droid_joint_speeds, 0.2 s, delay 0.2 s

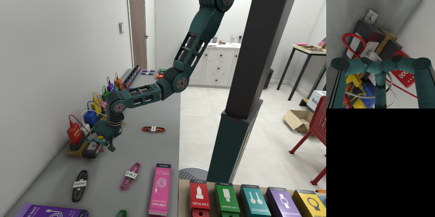R joints -69 23 67 -8 -81 35, 353 469 70, 66 42 -62, 50 36 79, 0, tips 0 -6 135, 8 5 137, -9 5 137. Torso joints 822. Base. Camera -232 718 580, 52 -67 -53, -79 -62 1

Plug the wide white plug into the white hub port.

[0.00, 0.02, -0.08, 0.00, 0.06, 0.01, 1.00, 0.000, 0.000, 0.000, 0.000, 0.000, 0.000, 0.000, 0.000, 0.000, 0.000, 0.000, 0.000, 0.00]
